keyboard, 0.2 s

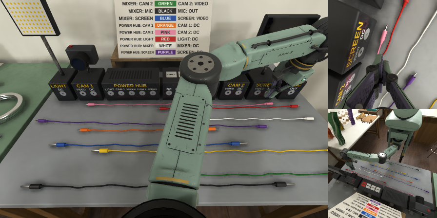R 423 411 481, -2 98 19, 39 18 -90, 0. Base. Head 0 46. Camera 1322, 0 72 70, 100 0 0

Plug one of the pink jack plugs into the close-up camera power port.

> d17 f1 s1 e6 z17
